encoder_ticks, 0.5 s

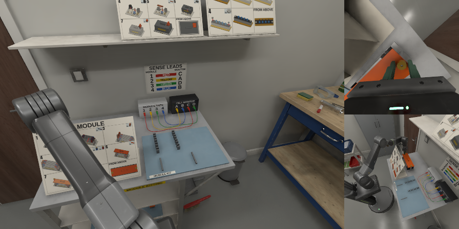R joints -27 65 36 0 79 -105, 730 262 119, 1 0 -100, 74 67 0, 34. Torso joints 523. Base. Camera -85 -31 711, 75 -30 -58, -37 -93 0
1744,2788,2455,2044,2946,850,34,523,0,0,2048

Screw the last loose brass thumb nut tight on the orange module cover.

1746,2788,2456,2045,2944,905,0,523,0,0,2048
